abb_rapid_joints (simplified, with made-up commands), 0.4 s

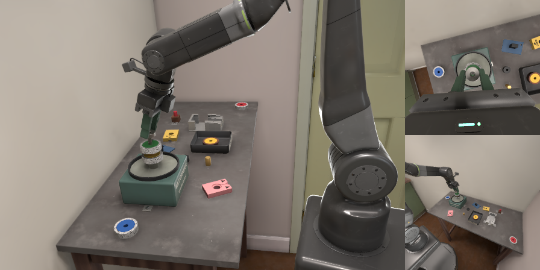R joints -11 20 91 -4 49 11, 563 20 1087, 34 2 -94, 4 -100 0, 32. Torso joints 468. Base. Camera 118 685 1447, 36 -82 -44, -93 -37 -7
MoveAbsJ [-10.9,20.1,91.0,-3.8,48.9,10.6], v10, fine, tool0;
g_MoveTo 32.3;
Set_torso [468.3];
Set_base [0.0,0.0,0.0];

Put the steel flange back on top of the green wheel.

MoveAbsJ [-10.9,21.7,93.1,-4.0,45.2,10.9], v60, fine, tool0;
g_MoveTo 46.3;
